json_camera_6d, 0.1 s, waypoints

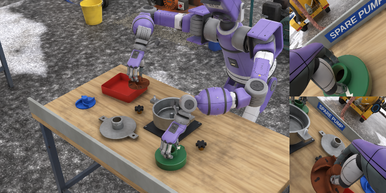R -32 -96 2044, 8 83 55, -51 51 -70, 24, tips 15 28 124, 21 67 125, 4 66 125, -13 60 122. L 110 231 1718, 8 83 55, 70 -44 56, 48, tips 15 -15 124, 22 -79 125, 4 -78 126, -13 -71 121. Base. Camera 1200, -8 -83 -55
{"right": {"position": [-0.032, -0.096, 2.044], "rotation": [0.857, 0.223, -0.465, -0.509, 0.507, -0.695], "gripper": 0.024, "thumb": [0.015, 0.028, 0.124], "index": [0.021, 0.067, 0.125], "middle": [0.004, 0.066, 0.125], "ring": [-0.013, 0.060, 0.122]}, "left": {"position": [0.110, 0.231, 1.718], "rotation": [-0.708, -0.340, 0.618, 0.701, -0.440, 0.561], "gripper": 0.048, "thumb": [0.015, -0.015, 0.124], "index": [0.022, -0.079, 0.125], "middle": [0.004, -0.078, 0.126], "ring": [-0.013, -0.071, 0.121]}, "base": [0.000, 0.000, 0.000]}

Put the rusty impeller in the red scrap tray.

{"right": {"position": [-0.090, -0.111, 2.130], "rotation": [0.810, 0.272, -0.520, -0.581, 0.491, -0.649], "gripper": 0.009, "thumb": [0.017, 0.050, 0.117], "index": [0.020, 0.051, 0.120], "middle": [0.004, 0.059, 0.123], "ring": [-0.013, 0.061, 0.122]}, "left": {"position": [0.110, 0.230, 1.716], "rotation": [-0.708, -0.343, 0.617, 0.702, -0.436, 0.563], "gripper": 0.034, "thumb": [0.017, -0.048, 0.115], "index": [0.020, -0.058, 0.121], "middle": [0.005, -0.065, 0.122], "ring": [-0.013, -0.072, 0.121]}, "base": [0.000, 0.000, 0.000]}
